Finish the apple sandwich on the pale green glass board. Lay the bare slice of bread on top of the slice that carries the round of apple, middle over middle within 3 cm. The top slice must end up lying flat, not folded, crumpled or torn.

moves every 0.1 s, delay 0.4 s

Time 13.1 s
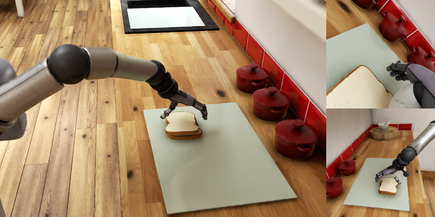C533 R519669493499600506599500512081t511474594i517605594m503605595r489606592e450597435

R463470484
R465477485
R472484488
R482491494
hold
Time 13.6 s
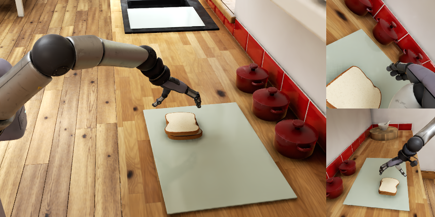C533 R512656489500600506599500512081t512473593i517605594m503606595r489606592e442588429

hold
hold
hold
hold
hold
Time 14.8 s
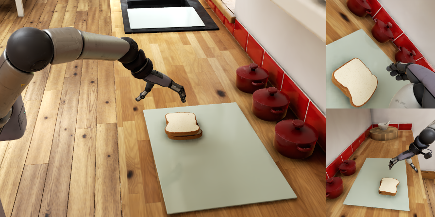C533 R501649485499600506599500512081t512473593i517605594m503606595r489606592e435582421

done
